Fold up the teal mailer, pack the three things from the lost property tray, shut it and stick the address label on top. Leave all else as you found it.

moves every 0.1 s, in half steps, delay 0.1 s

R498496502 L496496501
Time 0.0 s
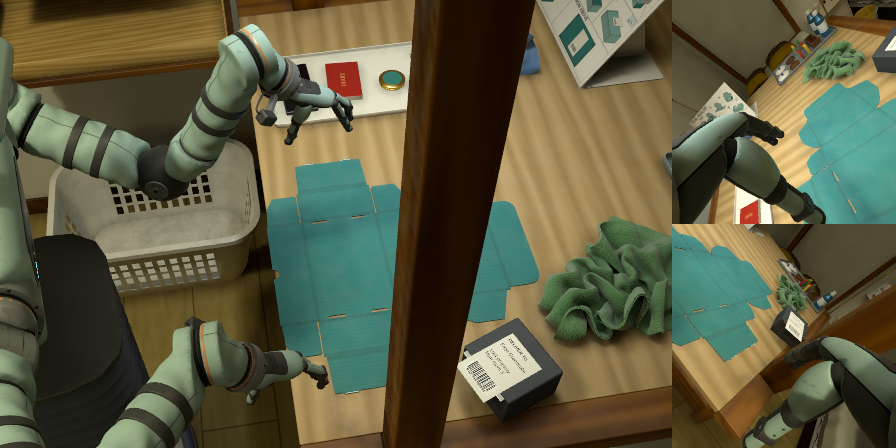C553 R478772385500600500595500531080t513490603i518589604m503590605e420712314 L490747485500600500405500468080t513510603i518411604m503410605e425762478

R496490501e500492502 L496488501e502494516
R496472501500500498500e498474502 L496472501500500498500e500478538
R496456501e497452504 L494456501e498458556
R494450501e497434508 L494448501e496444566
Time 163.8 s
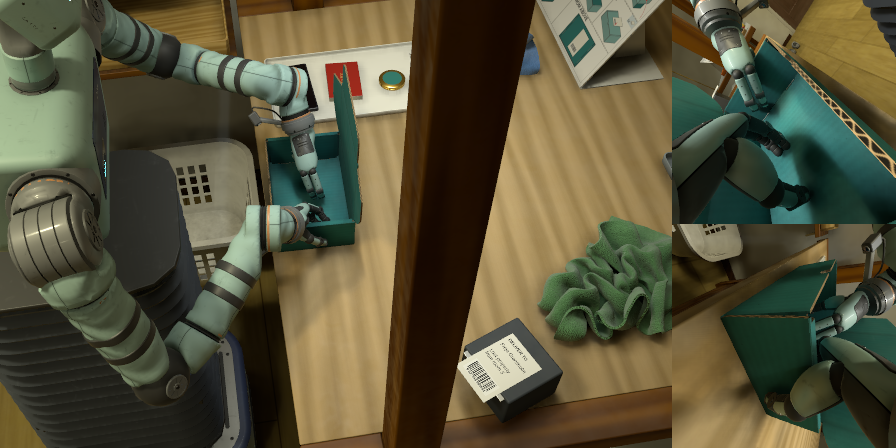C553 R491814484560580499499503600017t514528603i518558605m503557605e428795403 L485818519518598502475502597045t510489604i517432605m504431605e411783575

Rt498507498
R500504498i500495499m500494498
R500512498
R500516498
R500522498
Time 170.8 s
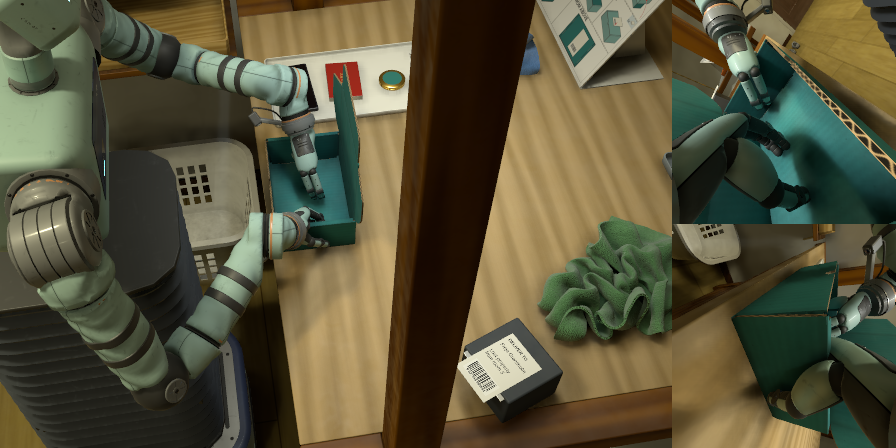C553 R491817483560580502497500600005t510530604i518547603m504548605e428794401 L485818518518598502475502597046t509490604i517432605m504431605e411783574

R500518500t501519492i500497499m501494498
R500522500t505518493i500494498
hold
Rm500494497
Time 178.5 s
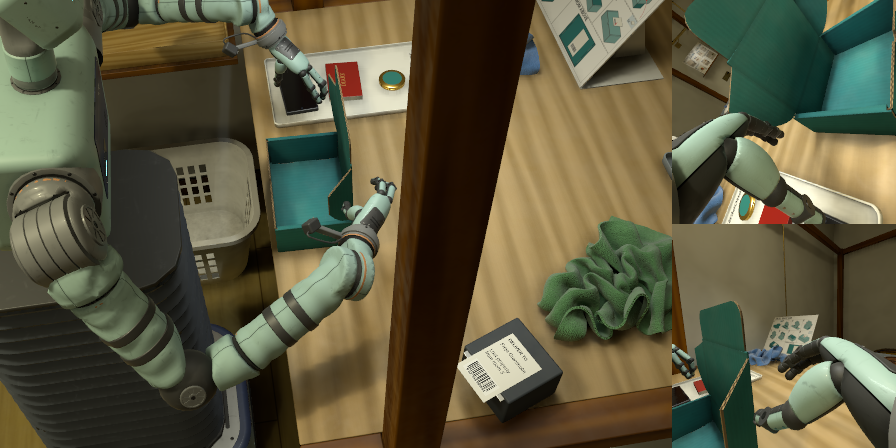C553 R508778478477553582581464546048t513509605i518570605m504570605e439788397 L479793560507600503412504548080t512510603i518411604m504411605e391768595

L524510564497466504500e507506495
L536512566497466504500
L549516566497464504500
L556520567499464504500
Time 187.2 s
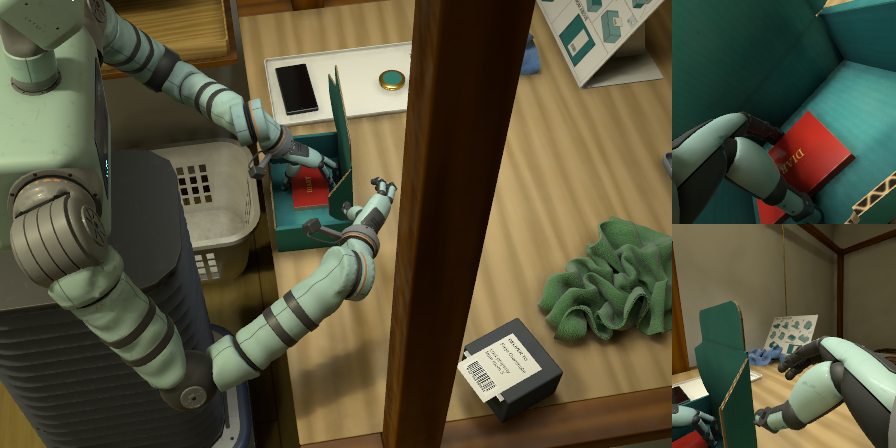C553 R508778478477553582581464546048t513509605i518570605m504570605e439788397 L484818518500600501401501489080t512509604i518413605m503411605e410787569

L498470500
L500430502
L497410510500498500500
L492408523500494500500e519494495
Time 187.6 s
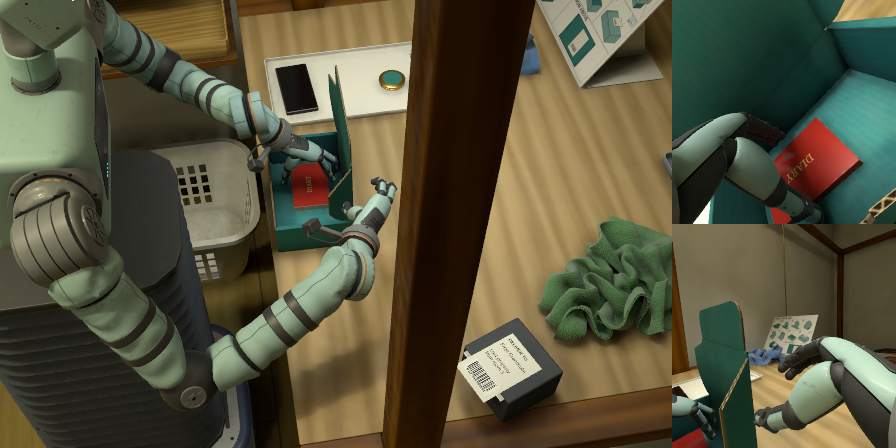C553 R508778478477553582581464546048t513509605i518570605m504570605e439788397 L484811518501600501401501489080t512507604i518414605m503413605e411787569

L488422549500488502500
L484444575500482502500
L480466590500480500500
L479480598502478500500
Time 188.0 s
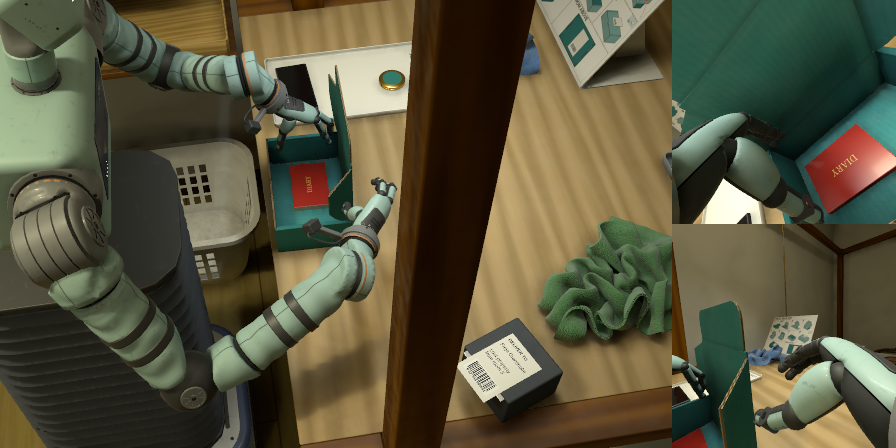C553 R508778478477553582581464546048t513509605i518570605m504570605e439788398 L481794531500600500402500479080t512508604i518414605m503413605e409785572

L487490599502478500500
L499496599502478500500
L515500597502478500500
L532504592502480500500e497474532
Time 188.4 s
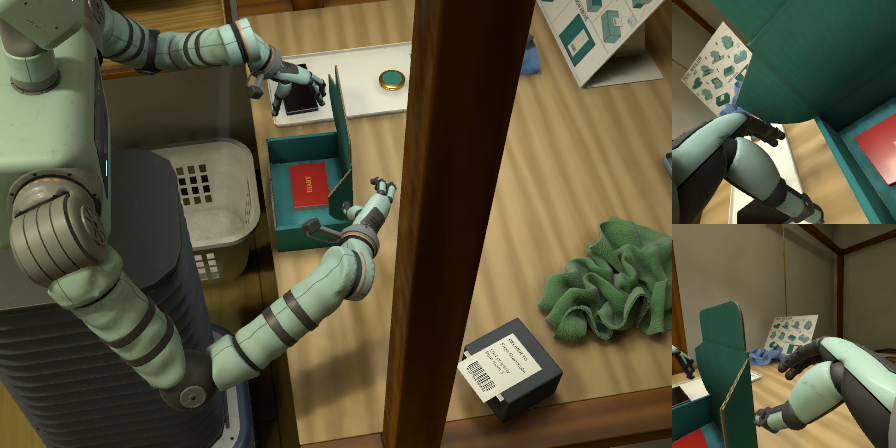C553 R508778478477553582581464546048t513509605i518570605m504570605e439788398 L480793553500600500407500463080t512508604i518414605m503413605e401781581

L548508582500482500500
L561508574500484498500
L571510566502486498500
L578510559502488498500
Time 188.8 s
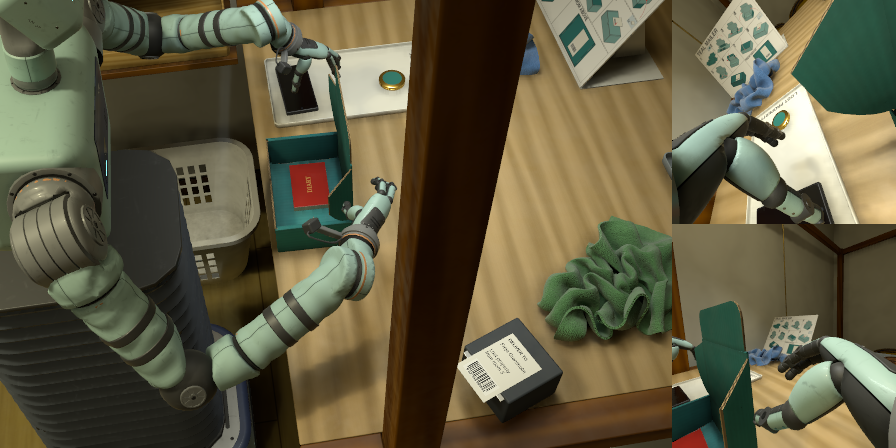C553 R508778478477553582581464546048t513509605i518570605m504570605e439788398 L492795571500600500413500451080t512508604i518414605m503413605e407776584

L583512551500490498500
L584514545500492498500
L584514545502492498500
L586514546502492498500
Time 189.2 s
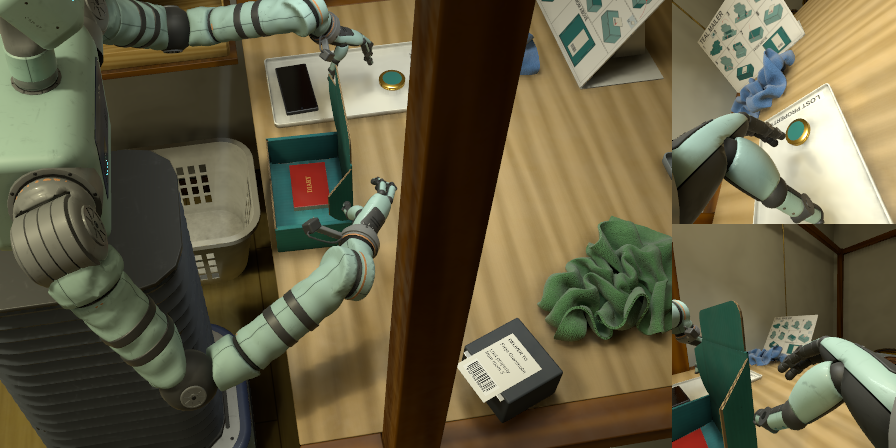C553 R508778478477553582581464546048t513509605i518570605m504570605e439788397 L508798581499600499416499446080t512508604i518414605m503413605e417773583

L583518541503494496500
L575526538503494496500
L551522526
L521508509
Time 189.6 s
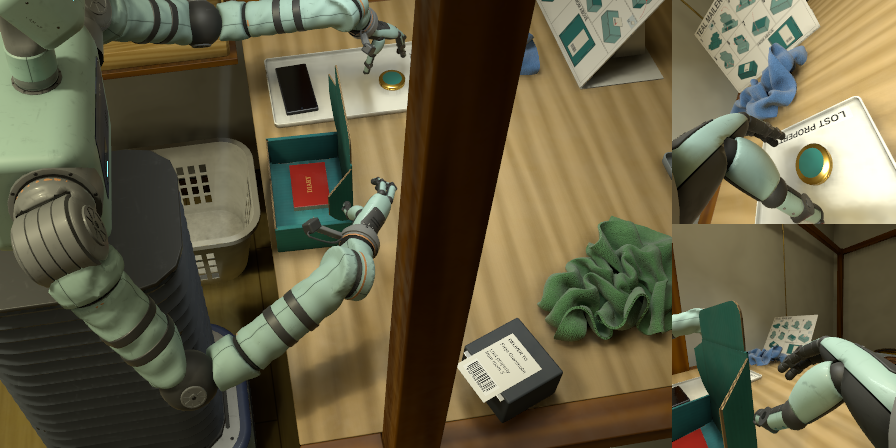C553 R508778478477553582581464546048t513509605i518570605m504570605e439788397 L527804592499600500420499441080t512508604i518414605m503413605e435764577

hold
L498496498
hold
L498496498500498500500
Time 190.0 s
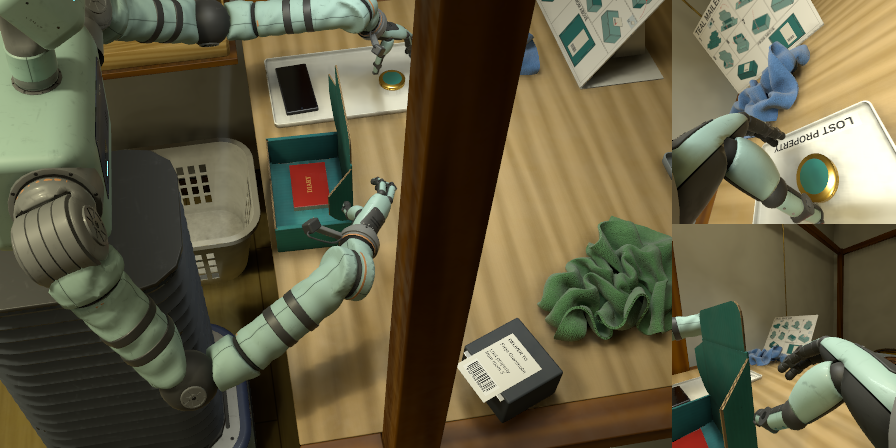C553 R508778478477553582581464546048t513509605i518570605m504570605e439788397 L529805592500600500420500441080t512508604i518414605m503413605e435764577

hold
L498506498t500496501i500502500m500504500
L496540497t500494501i500501500m500502500
L492568499t501485503i500507502m500505501
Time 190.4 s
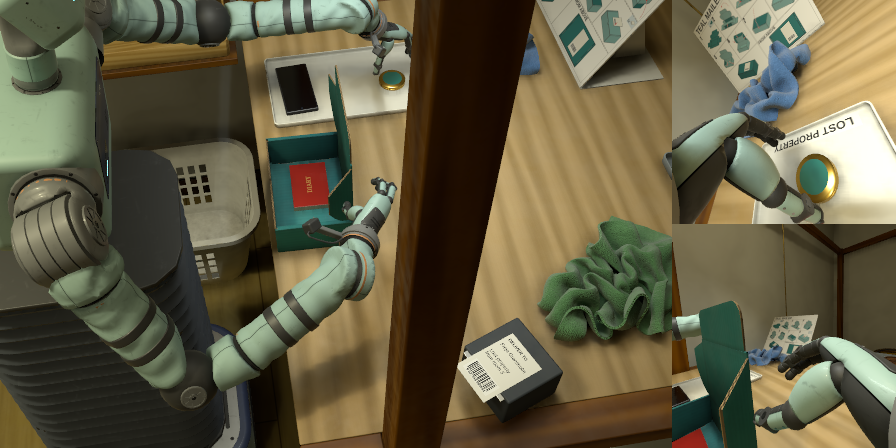C553 R508778478477553582581464546048t513509605i518570605m504570605e439788397 L529807592500600500420500440079t512506604i518415605m503415605e435765576

L494554499t500498500i500501500m500501500
L496528499t500491501i500507501m500505500
Lt500506499i500499499m500501500
L498500498t500499500i500497499m500502500
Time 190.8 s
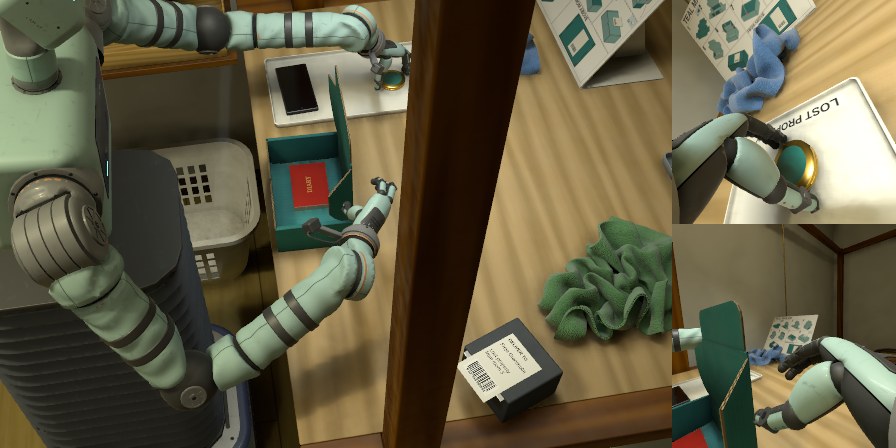C553 R508778478477553582581464546048t513509605i518570605m504570605e439788397 L528818592500600500420500440065t513498606i518421607m503418605e435767574

Lt500495500i500499500m500502500
Lt500489500i500502500m500504500
L498498500t501485500i500506501m500506500
Lt501477498i500513501m500508500
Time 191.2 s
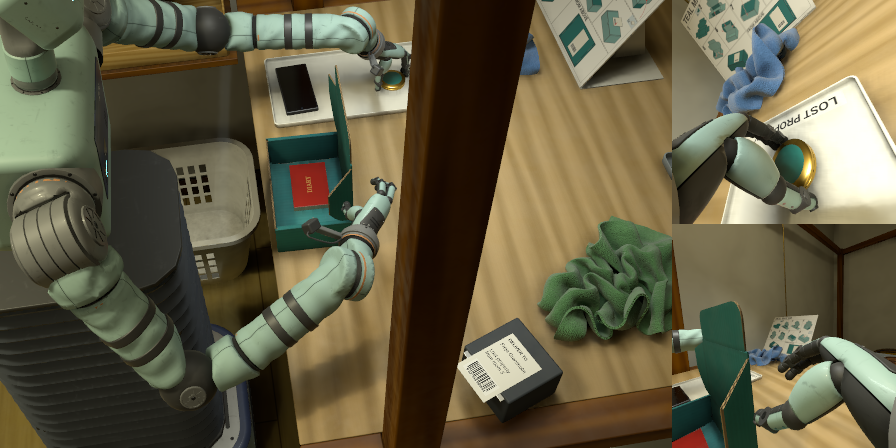C553 R508778478477553582581464546048t513509605i518570605m504570605e439788397 L528817592500600500420500440060t512495606i517422607m503421605e435767574

Lt502477497i500514500m500509500
Lt501479496i500515499m500509499
Lt501479495i499516498m500510499
Lt501478495i499516498m501511499
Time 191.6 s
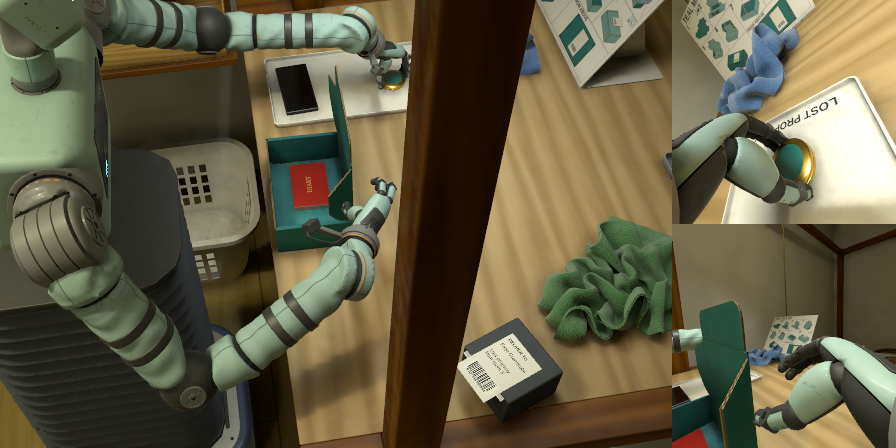C553 R508778478477553582581464546048t513509605i518570605m504570605e439788397 L528817592500600500420500440051t513489605i518425607m503425605e435767574

Lt502476495i499518498m501511499
L494488499t502475494m501512498
L489452494
L476420486500502500500e477498529
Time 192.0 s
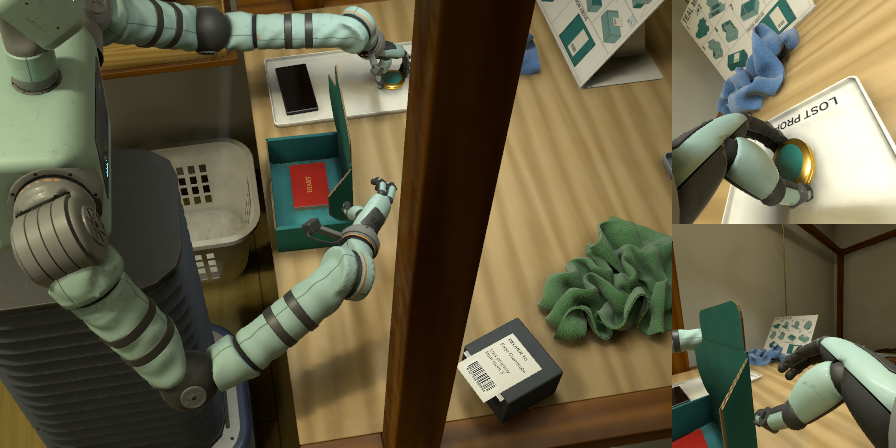C553 R508779478477553582581464546048t513509605i518570605m504570605e439788397 L528816592500600500420500440051t513490605i518426606m503427605e434767575

L448424472500504500500e454510533
L424442458500506500500
L412456452500506500500
L409468450500506502500
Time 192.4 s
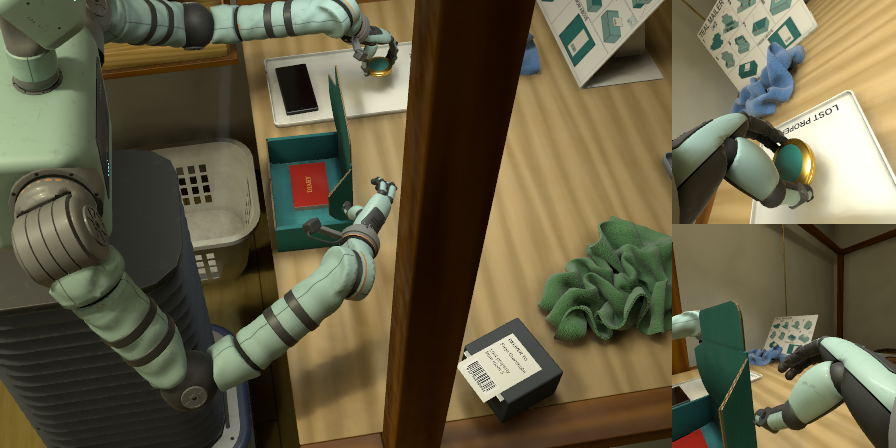C553 R508778478477553582581464546048t513509605i518570605m504570605e439788397 L516802585501600501418501443051t513490604i518426606m503427605e421772582

L409474448500506502500
L411476446500508502500
L414476438498510502500e451520503
L420478429497510504500e460518496
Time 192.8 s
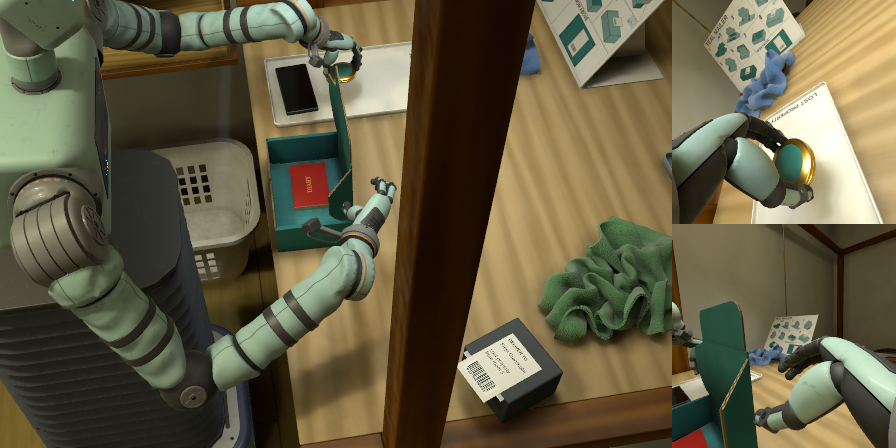C553 R508778478477553582581464546048t513509605i518570605m504570605e439789397 L496796574502600501415502447051t513490604i518426606m503427605e407778583

L430482418499512504500
L443482410500514502500
L458484403500514502500
L471488396500516502500
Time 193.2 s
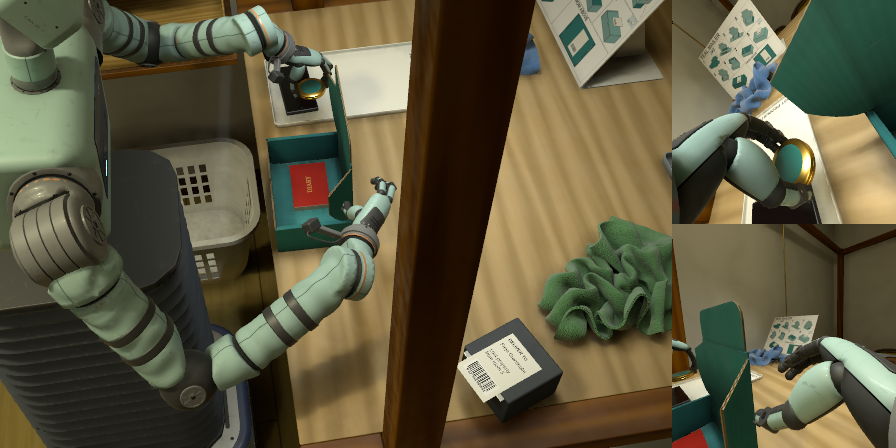C553 R508778478477553582581464546048t513509605i518570605m504570605e439788398 L484793559501600501411502454051t513490604i518426606m503427605e403781580

L486490395500518502500
L496492392500518502500
L505494391500518502500e550516441
L510494394498518500500e551508443
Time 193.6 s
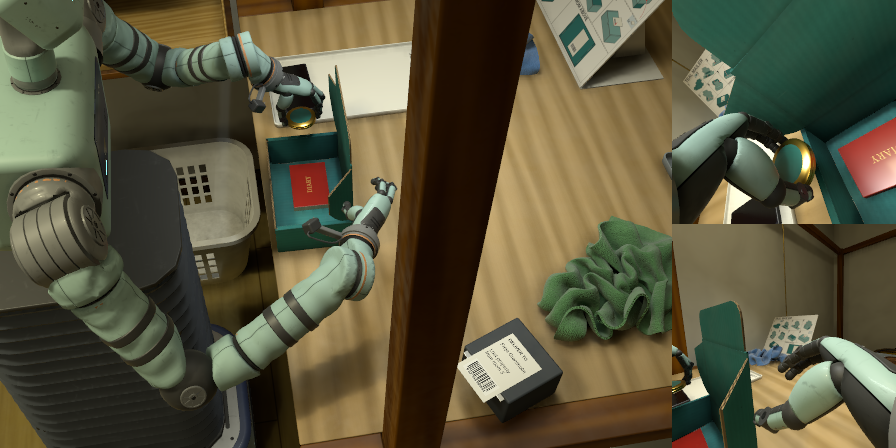C553 R508778478477553582581464546048t513509605i518570605m504570605e439788398 L480792536500600501406501466051t513490604i518426606m503427605e409787568

L514498395498518500500e550504441
L516500395498518500500e547498443
L516506397500518500500t500474495e546492448
L515516403500516500500e540488462
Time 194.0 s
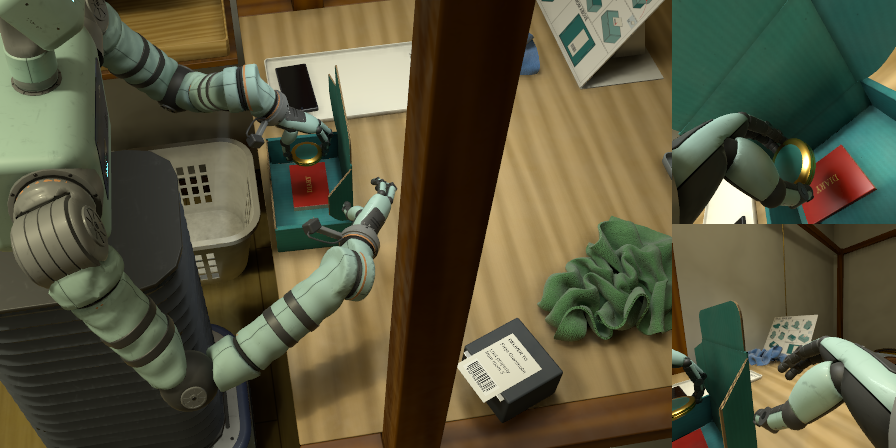C553 R508778478477553582581464546048t513509605i518570605m504570605e440789397 L483792513500600501402500478051t513490604i518426606m503427605e420788555

L509544427498512500500e526488492
L505566456498508500500
L501568482
L500562498
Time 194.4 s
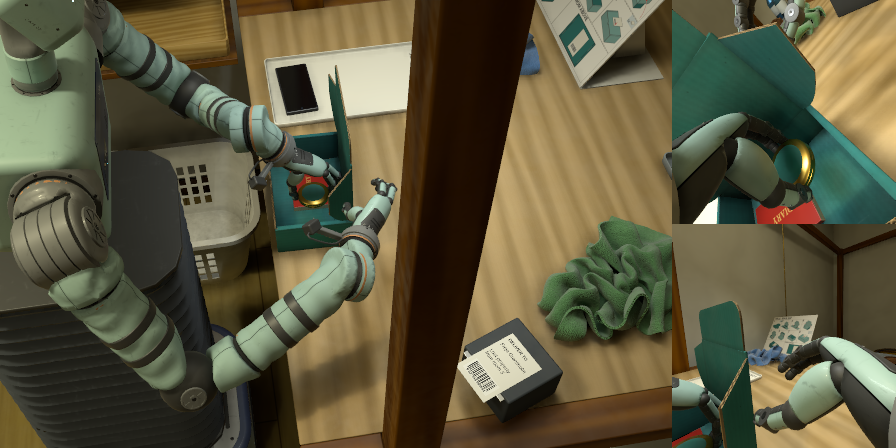C553 R508779478477553582581464546048t513509605i518570605m504570605e439789397 L486801496500600502401500487051t512490605i518427606m503427605e426786551

L499558504
L497552504
L498538502t502473494e497496518
L498524502
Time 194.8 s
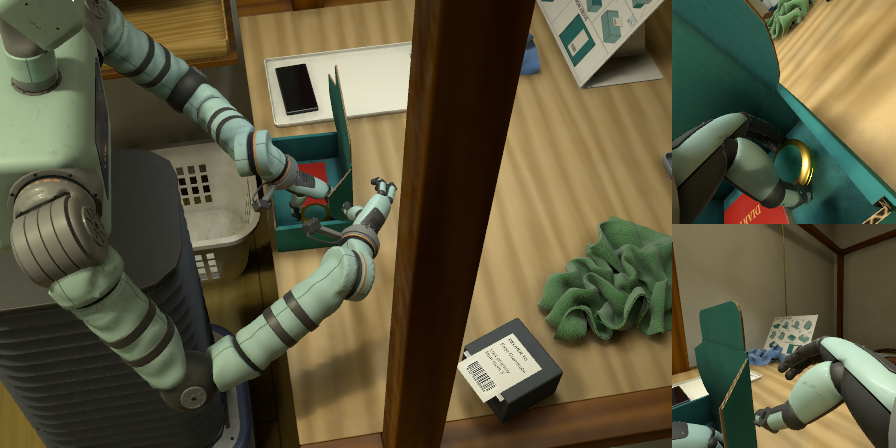C553 R508778478477553582581464546048t513509605i518570605m504570605e439789397 L486815496500600501401500488051t512490605i518427606m503427605e424787554

L497510504
L498502502
hold
Lt503474495
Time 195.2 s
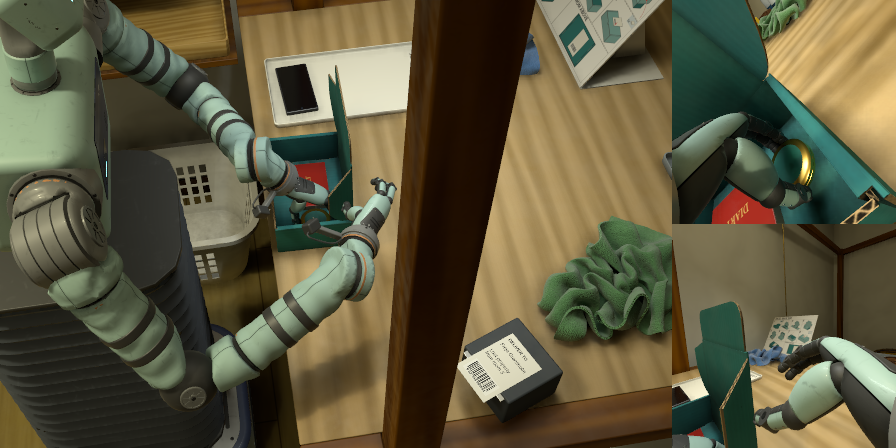C553 R508778478477553582581464546048t513509605i518570605m504570605e439788397 L486818496501600501401501488051t512490604i518426606m503427605e424786556

L500498500500500500500
hold
hold
L498498502
L498496500
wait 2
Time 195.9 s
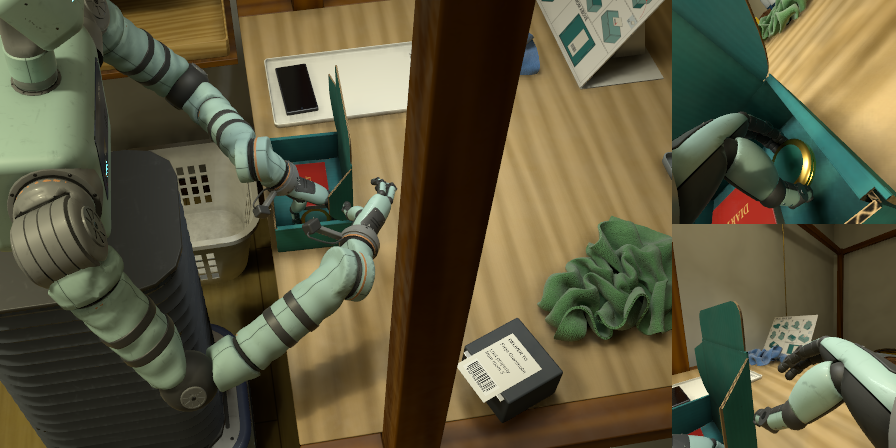C553 R508778478477553582581464546048t513509605i518570605m504570605e440789397 L487818496500600501401501488051t513490605i518427606m503427605e424786556

hold
Lt501476496i499515499m501509499
Lt500489499i499507500m500504500
Lt500501500i500499500m500499500
Lt500501500
Lt500501500i500498500m500498500
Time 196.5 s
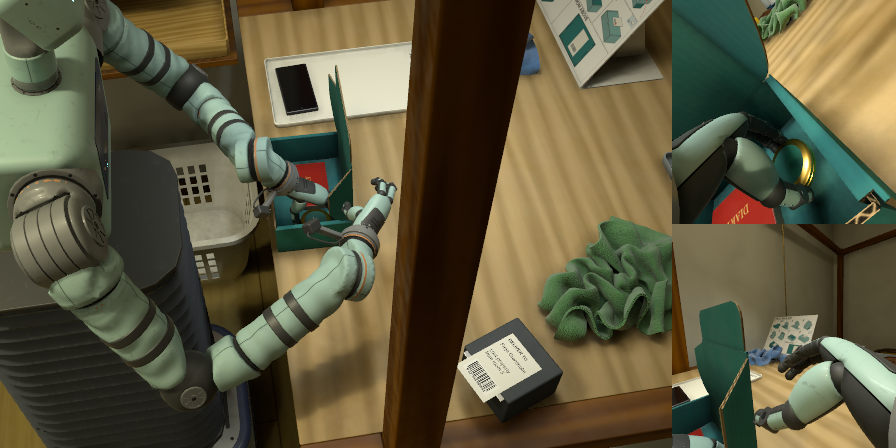C553 R508778478477553582581464546048t513509605i518570605m504570605e439789397 L487818495500600501401501488053t513492605i518426606m503427605e424786555

Lt500501500i500498500m500498500
Lt500503500i500496500m500496500
Lt500512499i500492500m500491500
Lt500516499i500490499m500487500
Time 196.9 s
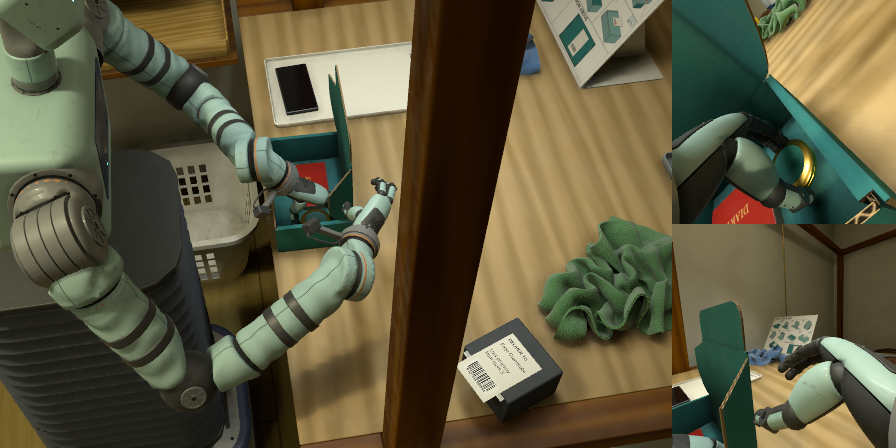C553 R508778478477553582581464546048t513509605i518570605m504570605e439788397 L487818495500600501401501488059t513494605i518422606m503423605e424786555

Lt500514498i500491498
Lt500508499
hold
hold
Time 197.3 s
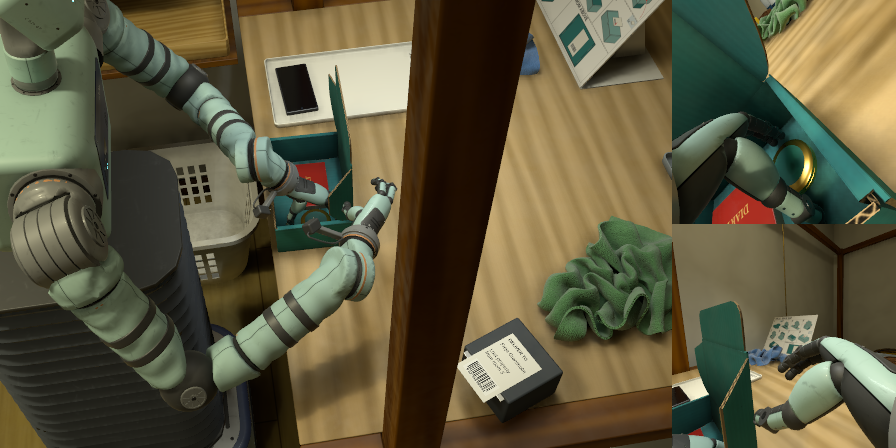C553 R508778478477553582581464546048t513509605i518570605m504570605e439789397 L487818495500600501401501488080t513510603i518412604m503411605e424786555

hold
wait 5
L498468502
L498428502
L494410515e507498491
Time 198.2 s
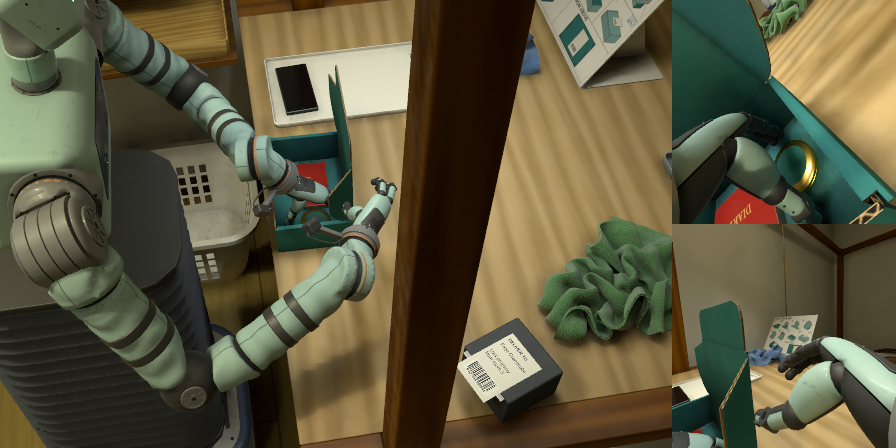C553 R508778478477553582581464546048t513509605i518570605m504570605e439789397 L487815496501600501401501488080t513510603i518411604m503411605e424786555

L490410537e503496505
L488428563500498500500e490498525
L485452587e477496547
L481470598502498502500e466492566
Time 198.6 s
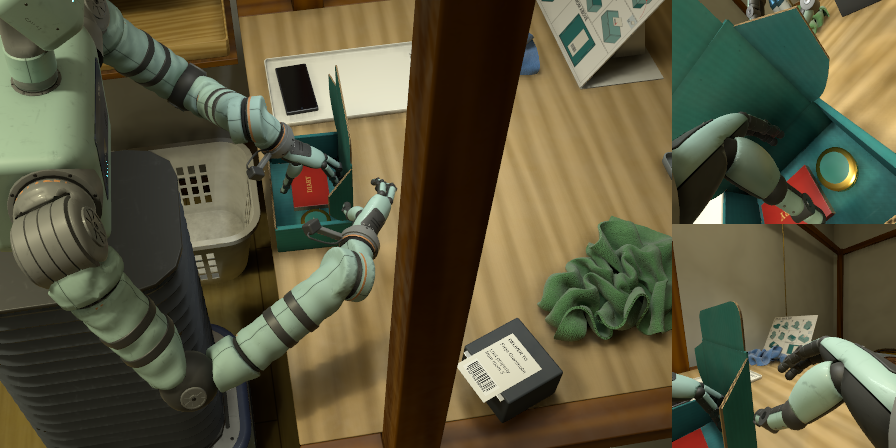C553 R508778478477552582581464546048t513509605i518570605m504570605e439788397 L485797503501600500401501487080t513510603i518411604m503411605e424786556

L480480604502496502500e458486573
L480486604e451480580
L480492602500496500500e445474579
L482494602
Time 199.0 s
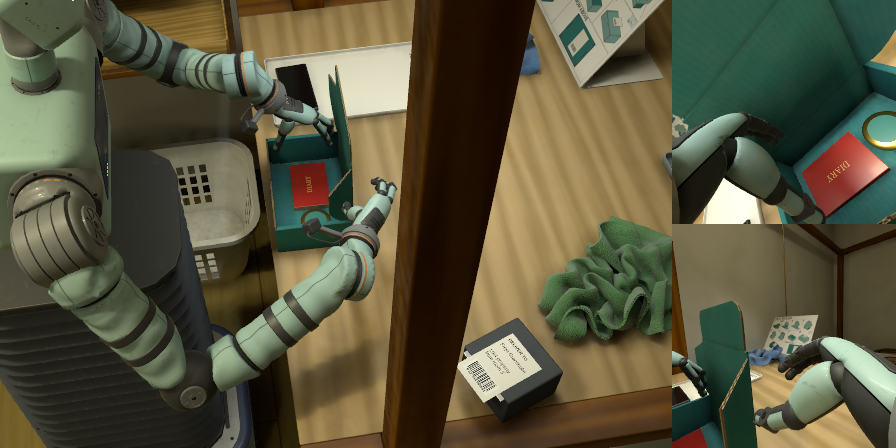C553 R508778478477553582581464546048t513509605i518570605m504570605e439788397 L481793525500600500401500486080t513510603i518411604m503411605e414783572

L482496602502498500500
L484500603502496500500
L486502603
L488506601
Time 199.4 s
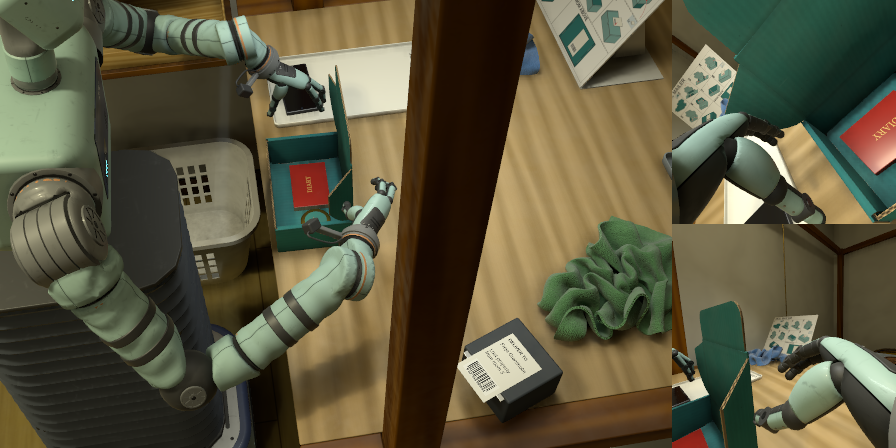C553 R508778478477553582581464546048t513509605i518570605m504570605e439788397 L478793548500600500401500483080t513510603i518411604m503411605e400776587

L490510602502496500500
L495518600
L501526597500496498500e458490510
L505538588e470500499
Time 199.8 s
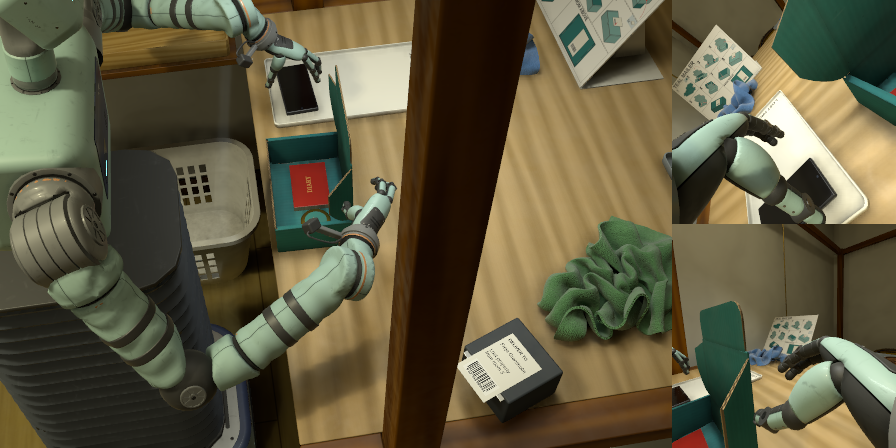C553 R508778478477553582581464546048t513509605i518570605m504570605e439788398 L476796571500600500402500481080t513510603i518411604m503411605e387768595

L506548580e481504495
L504536553502498500500
hold
L498500500
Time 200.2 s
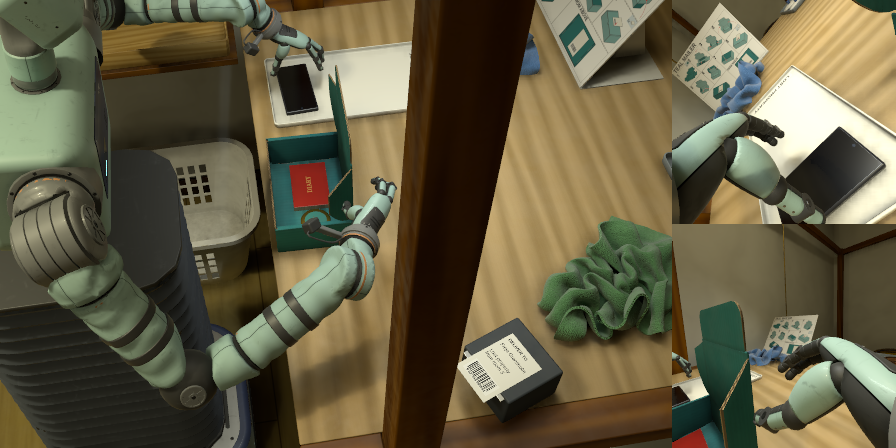C553 R508778478477553582581464546048t513509605i518570605m504570605e439788398 L477805588500600500402500480080t513510603i518411604m503411605e382768595

L499498496
hold
hold
hold
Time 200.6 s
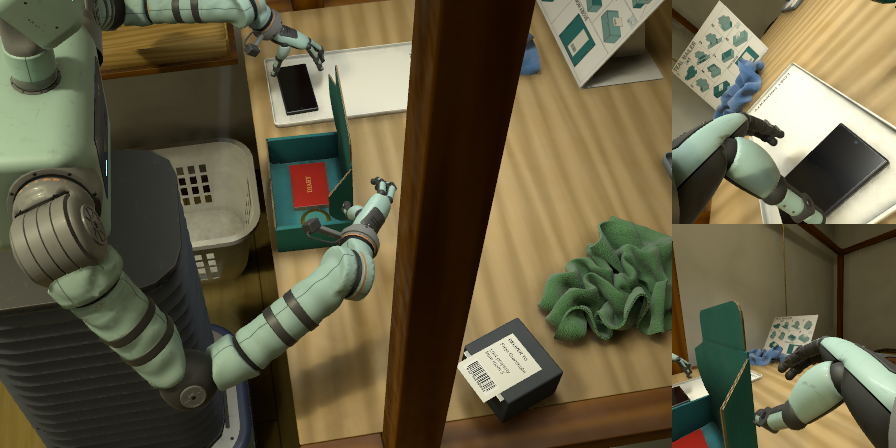C553 R508778478477553582581464546048t513509605i518570605m504570605e439788398 L477805588500600500402500480080t513510603i518411604m503411605e382769595

L498494498
hold
hold
L496536497
L496572497500502500500
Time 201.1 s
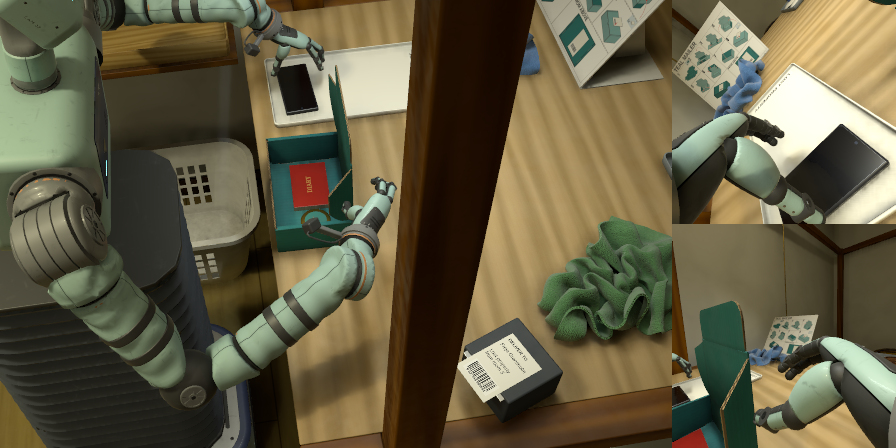C553 R508778478477553582581464546048t513509605i518570605m504570605e439788398 L478806588500600500402500480080t513510603i518411604m503411605e382768595

L496560497
L496530497
L496510497
hold
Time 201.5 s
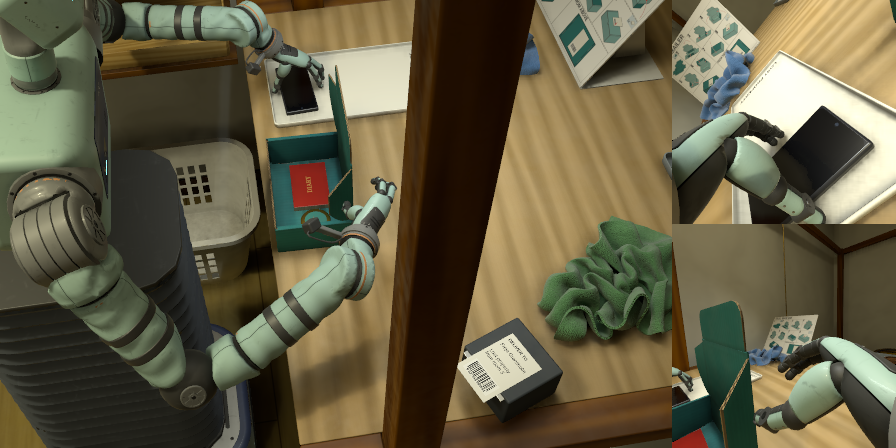C553 R508778478477553582581464546048t513509605i518570605m504570605e439788398 L477818587500600500402500481080t513510603i518411604m503411605e381773591

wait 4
L500496500
hold
hold
hold
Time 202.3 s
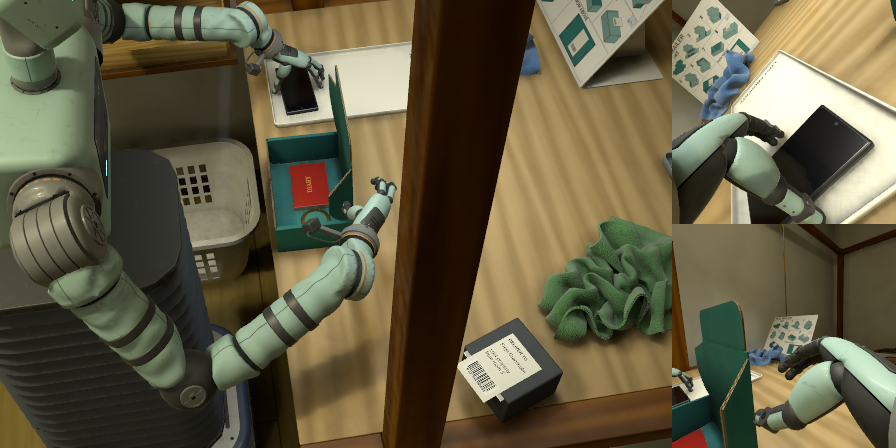C553 R508778478477553582581464546048t513509605i518570605m504570605e439788398 L477818588500600500402500481080t513510603i518411604m503411605e381773591

Lt500496501i500509501m500506500
hold
Lt500496501m500506500
Lt500493500i500505500m500506500
Lt500494500i500506500m500506500
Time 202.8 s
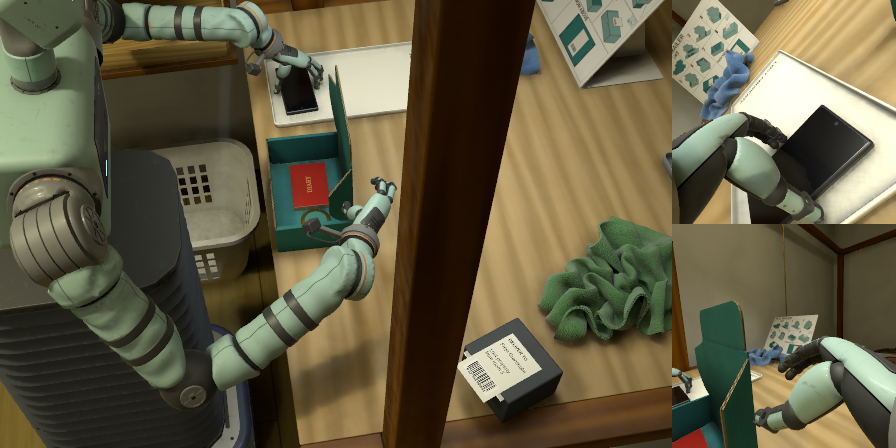C553 R508778478477553582581464546048t513509605i518570605m504570605e439788398 L477818588500600500402500481073t513505605i518421605m503418605e381773591

Lt500495500m500506500
Lt500502500i500501500m500505500
Lm500505500
Lt500493501i500504500m500501500
Lt500479501i499511500m500503500
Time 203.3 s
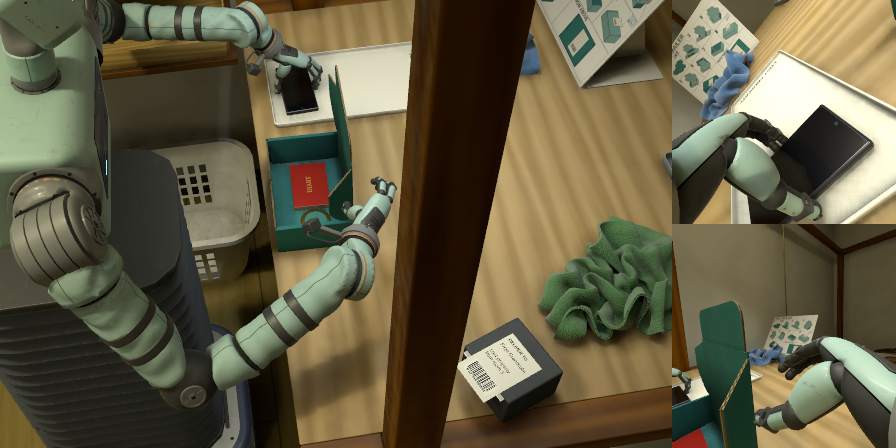C553 R508778478477553582581464546048t513509605i518570605m504570605e439788398 L477818588500600500402500481069t513505604i518423605m503424605e381773591

Lt501469499i499517500m500506500
Lt501468498i499520499m500509499
hold
Lm501510499
Lt502471498
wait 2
L497454493
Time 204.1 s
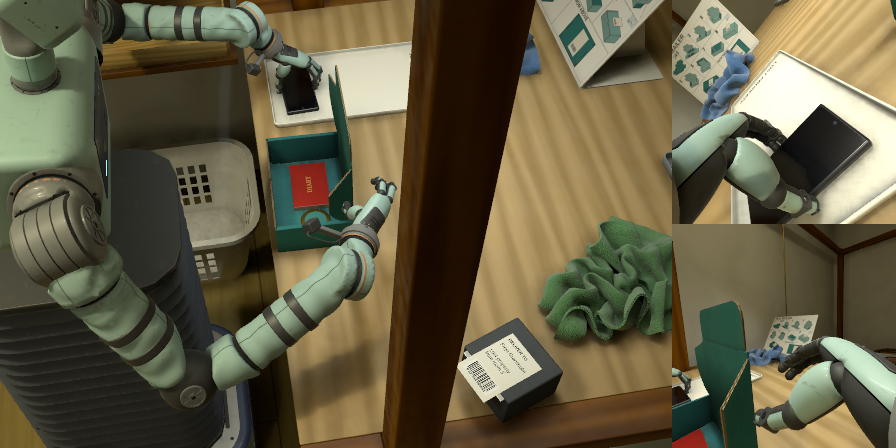C553 R508778478477553582581464546048t513509605i518570605m504570605e439788398 L477818588500600500402500481064t513500605i518424605m504423605e381773591

L496414485
L496408461
L494422434500502500500
L492436418
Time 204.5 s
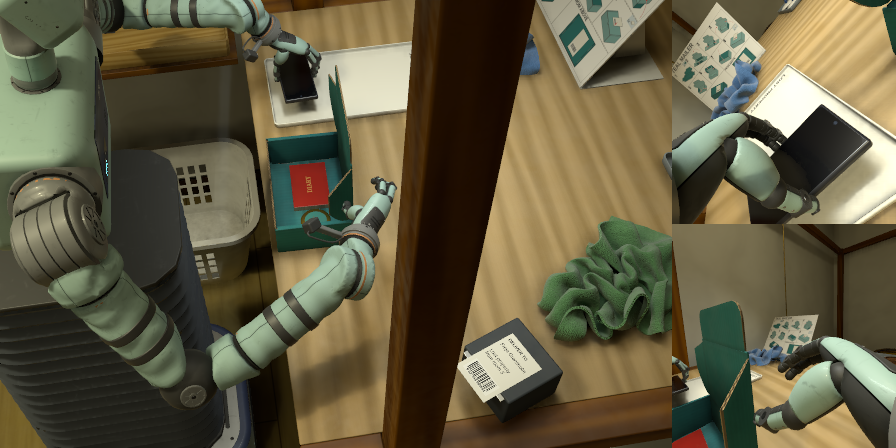C553 R508778478477553582581464546048t513509605i518570605m504570605e439788398 L477803582500600501402500481064t513500605i518424605m504423605e383768595

L494450406500504500500
L501462401e551520484
L505472400
L510478398498504500500
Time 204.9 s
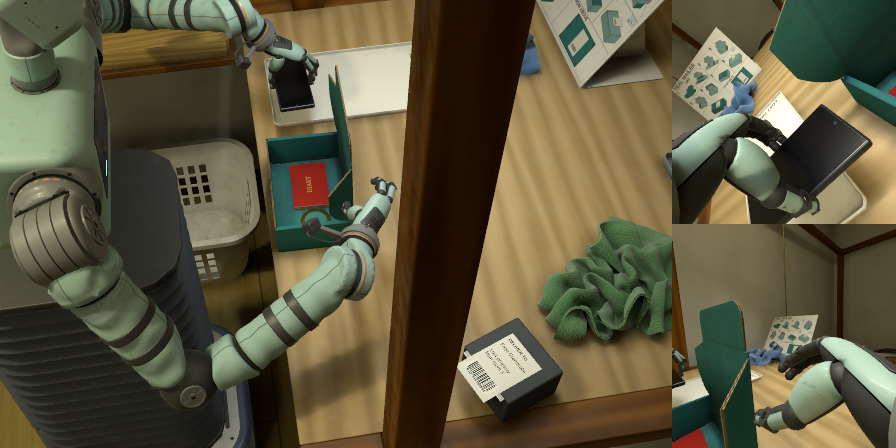C553 R508778478477553582581464546048t513509605i518570605m504570605e439788398 L476794565500600501402500482064t513500605i518424605m504423605e389770593

L512482397
L514486397500504500500
L516492399500504500500
L518494399
